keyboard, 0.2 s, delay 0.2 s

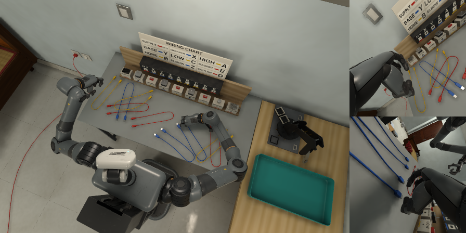R 69 1269 425, -29 84 45, -93 -14 -35, 17, tips 17 23 107, 26 69 109, 6 44 75, -13 41 67. L -454 1023 538, 0 100 0, -41 0 -91, 16, tips 18 -24 107, 26 -69 108, 6 -44 75, -13 -40 67. Base. Camera 2108, 0 94 34, 100 0 0

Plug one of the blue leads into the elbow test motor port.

-
